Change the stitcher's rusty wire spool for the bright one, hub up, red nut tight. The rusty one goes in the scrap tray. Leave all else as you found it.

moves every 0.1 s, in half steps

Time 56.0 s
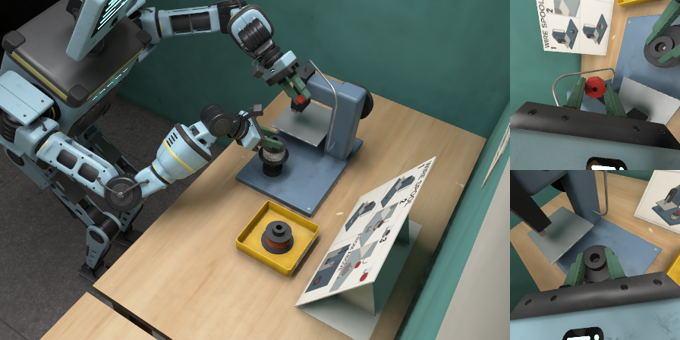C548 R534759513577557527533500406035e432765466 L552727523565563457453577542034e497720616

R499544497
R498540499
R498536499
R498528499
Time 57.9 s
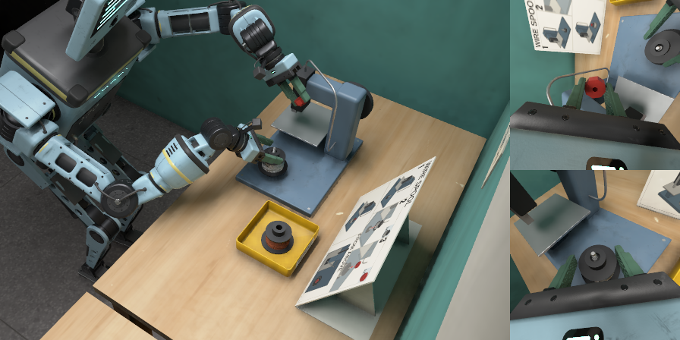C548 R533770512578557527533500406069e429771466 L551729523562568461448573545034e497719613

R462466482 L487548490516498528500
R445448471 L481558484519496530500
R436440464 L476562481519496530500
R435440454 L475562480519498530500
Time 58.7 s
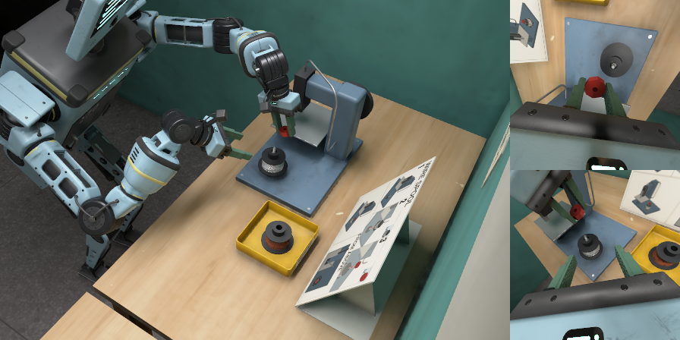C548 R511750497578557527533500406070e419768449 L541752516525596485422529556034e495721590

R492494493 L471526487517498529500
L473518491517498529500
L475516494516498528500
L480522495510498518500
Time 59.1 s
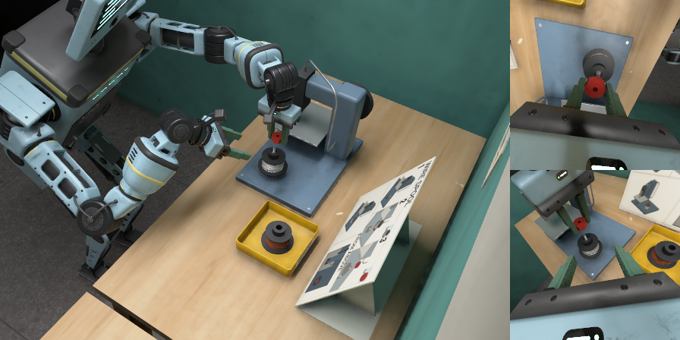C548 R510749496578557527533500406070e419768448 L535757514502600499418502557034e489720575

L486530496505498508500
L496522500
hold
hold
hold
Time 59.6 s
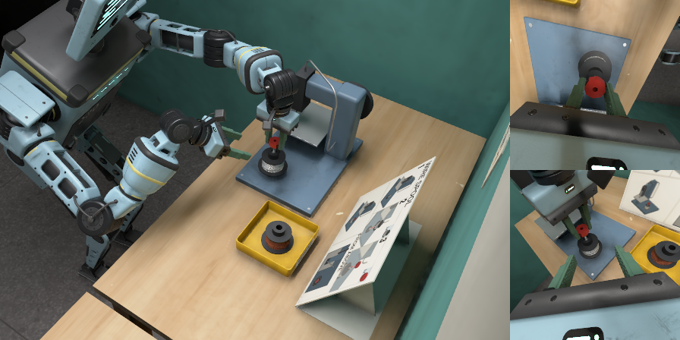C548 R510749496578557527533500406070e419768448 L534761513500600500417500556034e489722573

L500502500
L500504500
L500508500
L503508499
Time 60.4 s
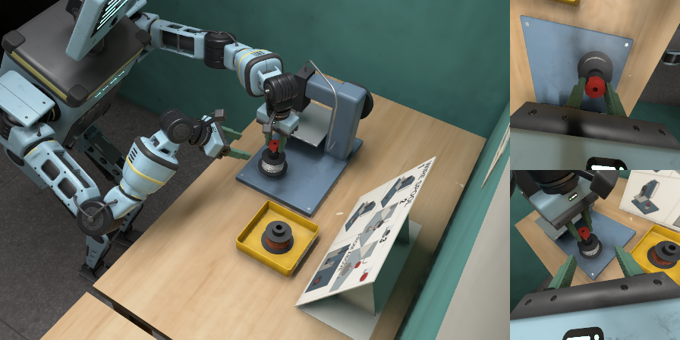C548 R510749496578557527533500406070e419768448 L534764513500600500417500556034e489724574

L499514497
L501510498
L499506497
hold
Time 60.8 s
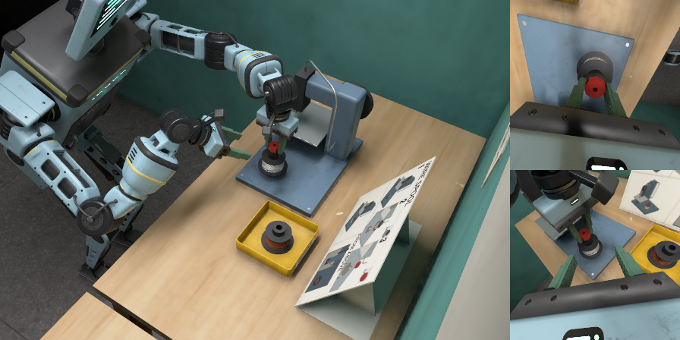C548 R510749496578557527533500406070e419768448 L534766514500600500417500556034e489725575

hold
L499504497500548500500
L499504497500594500500
L499504497499612502500
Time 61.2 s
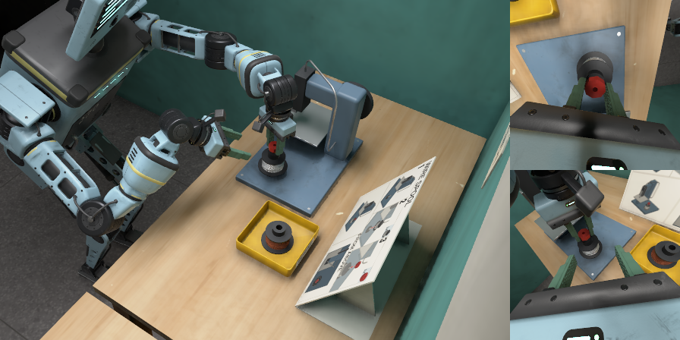C548 R510749496578557527533500406070e419768448 L534766514501600500449500586034e490725575

L499504497501614503500
R501500498 L499504497502616501500
L499504497502616501500
L498504499501614503500
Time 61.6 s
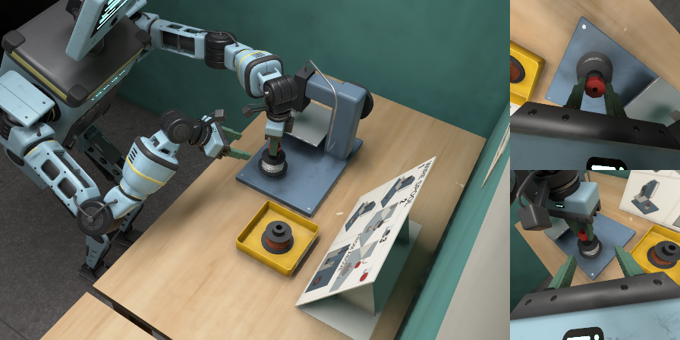C548 R510749496578557527533500406070e419768448 L534766513501600500530500595034e490724575

L498504499502614501500
L498504499502614501500
L498504499502614501500
L498504499502616501500
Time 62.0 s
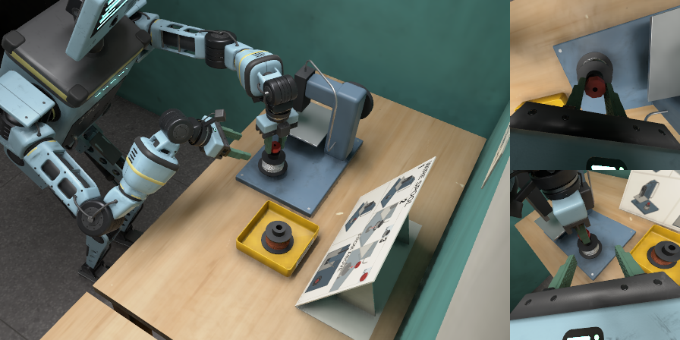C548 R510749496578557527533500406070e419768448 L534766513501600499591500541034e490724575

L498504499502616501500
L498504499502614501500
L498504499502614501500
L500504500502614501500
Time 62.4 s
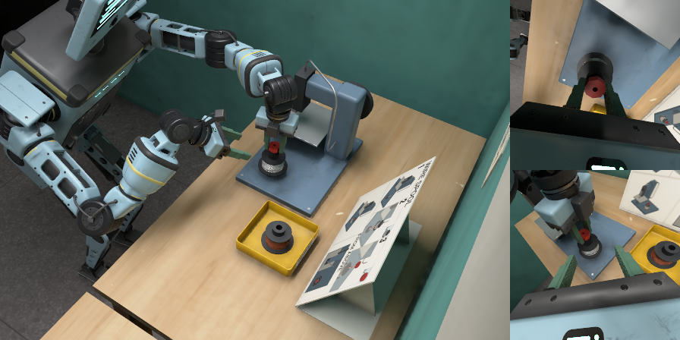C548 R510749496578557527533500406070e419768448 L534766513500600499591499458034e490724575

L500504500502614501500
L500504500502614501500
L500504500502614501500
L500504500502614501500
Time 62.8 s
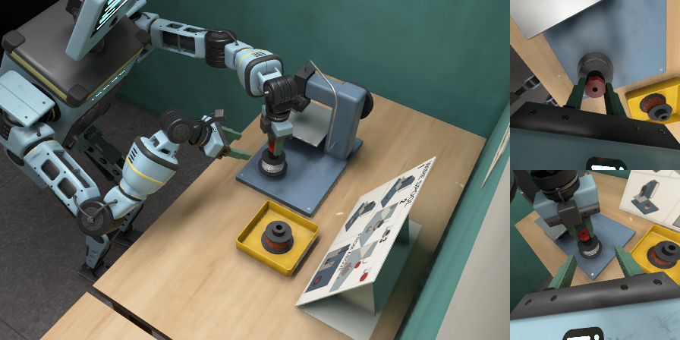C548 R510749496578557527533500406070e419768448 L534766513500600499530499405034e490723575

L500504500502616501500
L500504500502614501500
L501504498503606499500
L499504497503568499500
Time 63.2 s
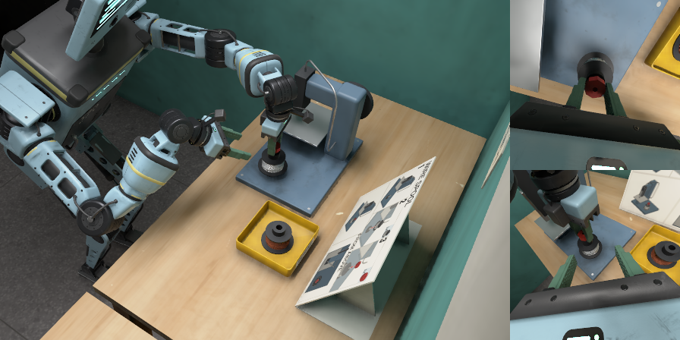C548 R510749496578557527533500406070e419768448 L534766513500600499454499411034e490723575

L499504497502526501500
hold
hold
L501500498500500500500
hold
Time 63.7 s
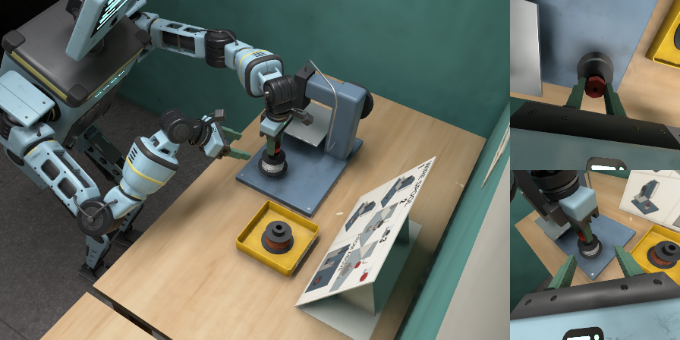C548 R510749496578557527533500406070e419768448 L534766513500600499450499413034e490723575

hold
hold
L500500500
hold
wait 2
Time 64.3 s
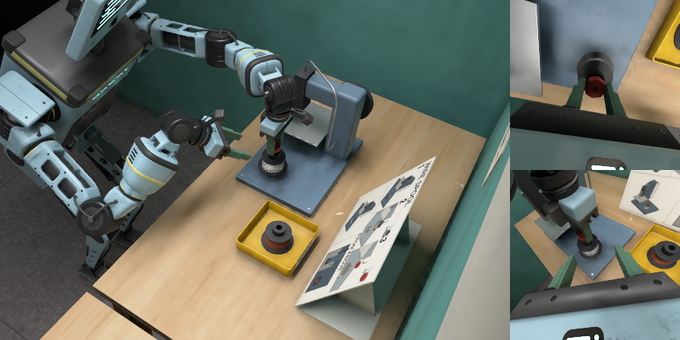C548 R510749496578557527533500406070e419768448 L534766513500600499450499413034e490723576

L500500500500500500510
hold
hold
hold
hold
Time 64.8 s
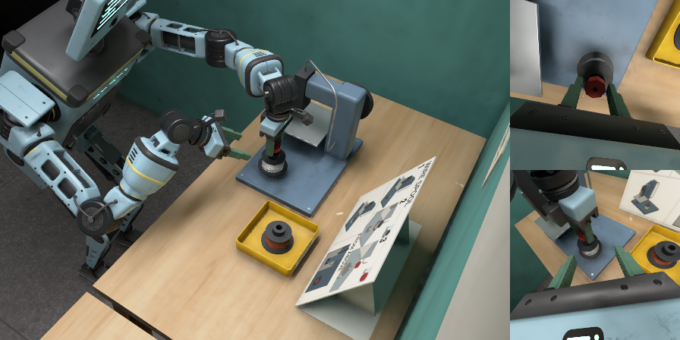C548 R510749496578557527533500406070e419768448 L534766513500600499450499413044e490723576

L501502498501472498500
L501502498501426498500
L498502499500396500500
L498500499500386500500
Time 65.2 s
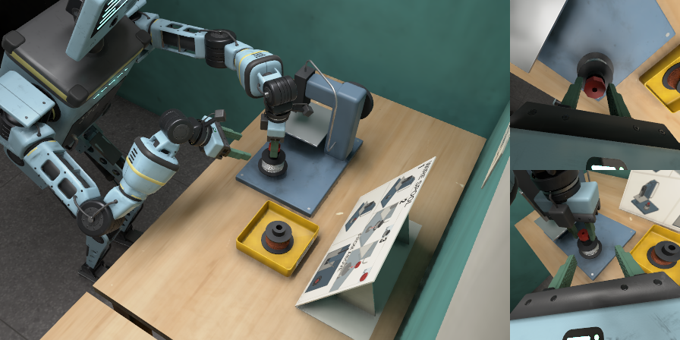C548 R510749496578557527533500406070e419768448 L534767513500600500504500400044e490723575

L500500500500386500500
L500500500500384500500
L500500500500384500500
L500500500501386498500
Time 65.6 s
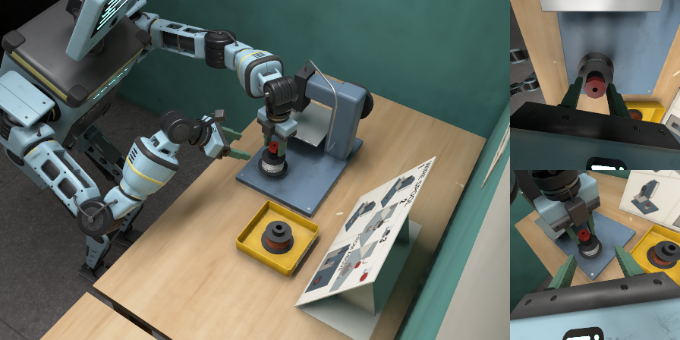C548 R510749496578557527533500406070e419768448 L534766513500600500579500438044e489723575

L500500500501386498500
L500500500500386500500
L500498500498384499500
L500498500501386498500
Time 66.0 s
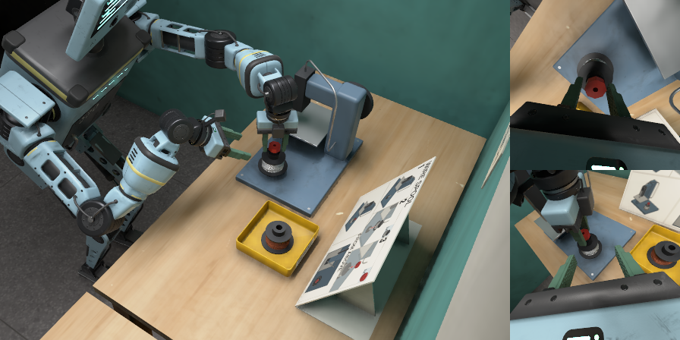C548 R510749496578557527533500406070e419768448 L534766513500600500598500519044e490723575

L500500500501386498500
L500500500501386498500
L500500500500386500500
L500500500498384499500
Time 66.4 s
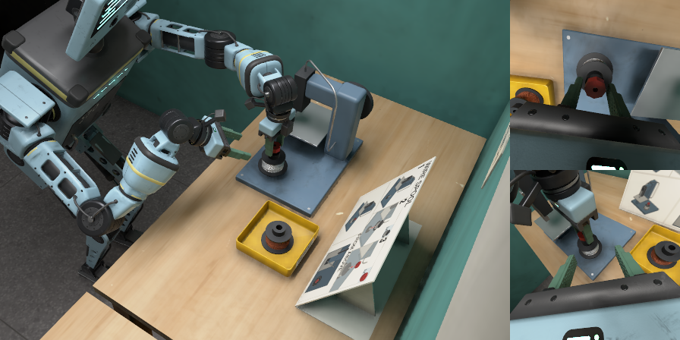C548 R510749496578557527533500406070e419768448 L534766513500600500550500586044e489723575

L500500500501386498500
L500500500500386500500
L498500499500386500500
L500500500500386500500
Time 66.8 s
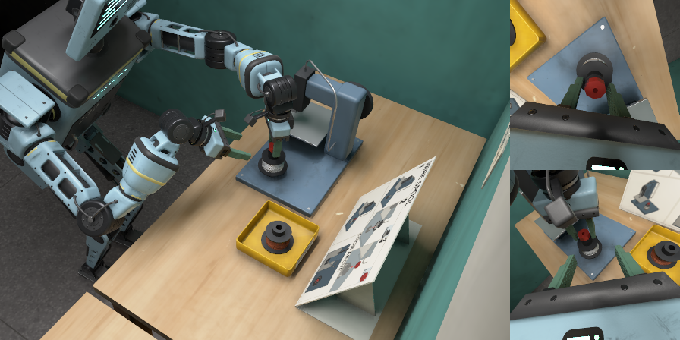C548 R510749496578557527533500406070e419768448 L534766513500600500468500595044e489724575

L500500500501386498500
L500500500501386498500
L500500500500386500500
L500500500500386500500
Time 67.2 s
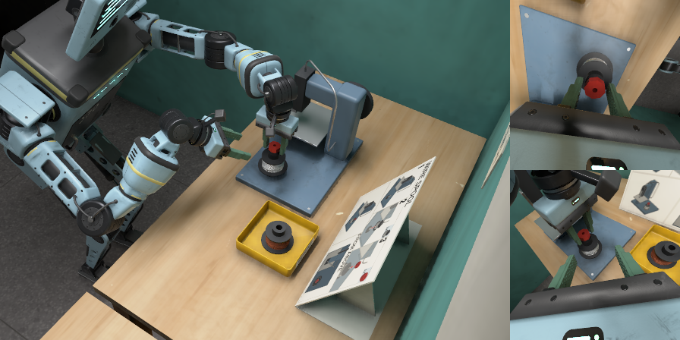C548 R510749496578557527533500406070e419768448 L534766513500600500407500538044e489724575

L500500500501386498500
L500498500501408498500
L500500500500452500500
L500500500
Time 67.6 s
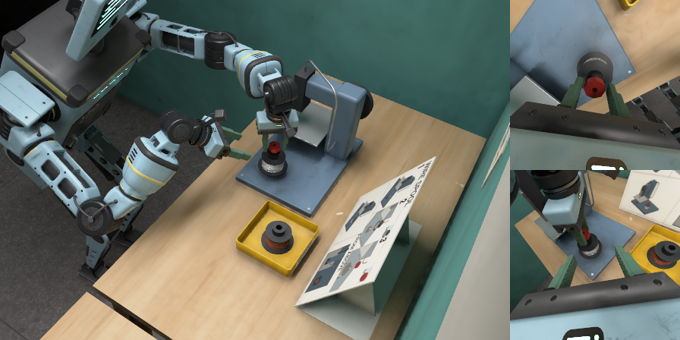C548 R510749496578557527533500406070e419768448 L534766513500600500401500485044e489724574

hold
hold
L500500500500500500460
L500500500500500500460
L500500500500500500460
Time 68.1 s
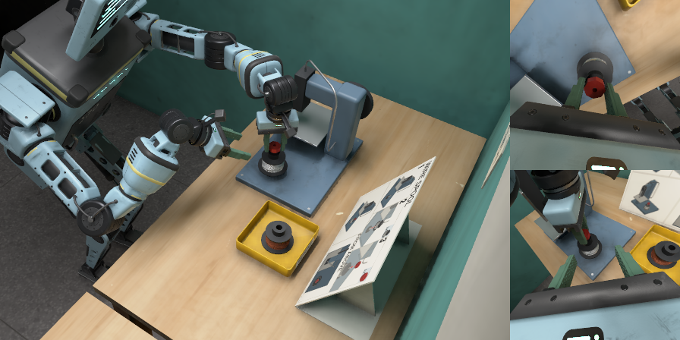C548 R510749496578557527533500406070e419768448 L534766513500600500401500485036e489724574

L498500499500500500490
L498500499500522500490
L498500499500568500490
L500500500499602502500
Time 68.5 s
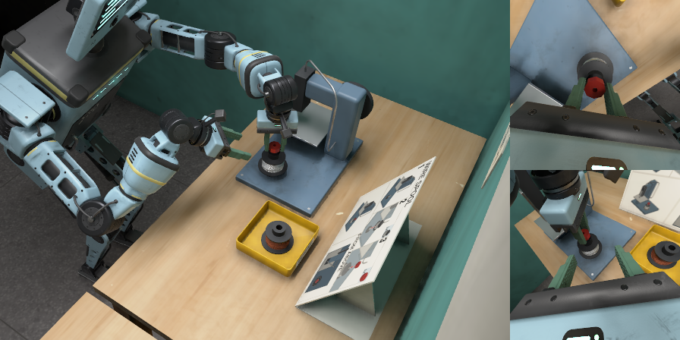C548 R510749496578557527533500406070e419768448 L534766513500600500400500507035e489724574

L500500500499614502500
L500500500499614502500
L500500500499614502500
L500500500501614503500
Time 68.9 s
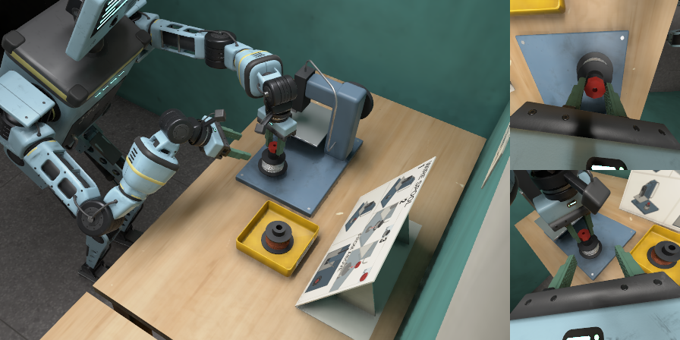C548 R510749496578557527533500406070e419768448 L534766513501600500440501580035e490724575

L500500500501614503500
L500500500501614503500
L500500500502614501500
L500500500502614501500
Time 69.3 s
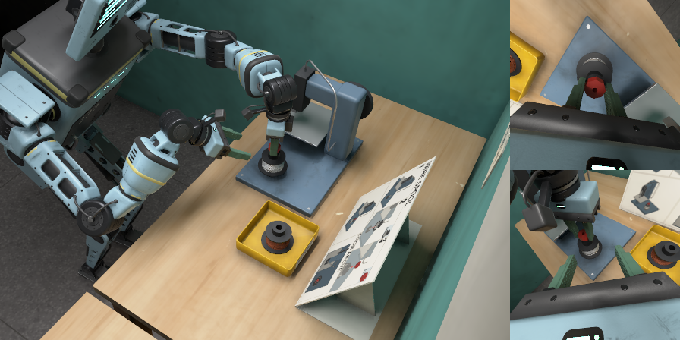C548 R510749496578557527533500406070e419768448 L534766513500600500520500598035e490724575

L501500498502614501500
L501500498502614501500
L499500497500616500500
L499500497500614500500
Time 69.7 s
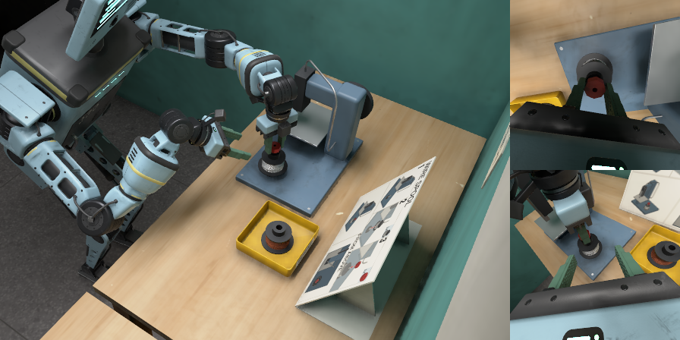C548 R510749496578557527533500406070e419768448 L534766514500600500587500549035e490723575

L499500497500614500500
L499500497500616500500
L499500497502616501500
L499500497502614501500
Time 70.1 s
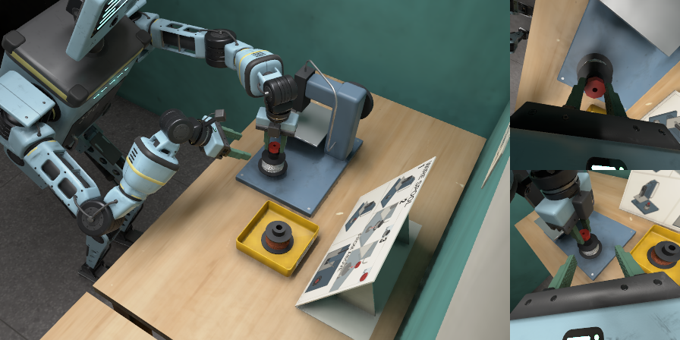C548 R510749496578557527533500406070e419768448 L534766514501600500594499466035e490723575

L499500497499614502500
L498500496499616502500
L497500498501614503500
L497500498501614503500
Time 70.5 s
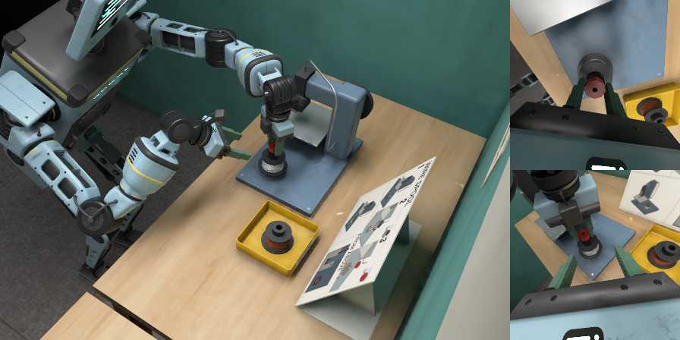C548 R510749496578557527533500406070e419768448 L534766513501600500536499407035e490723575

L497500498501614503500
L497500498501614503500
L497500498502602501500
L498500499502558501500
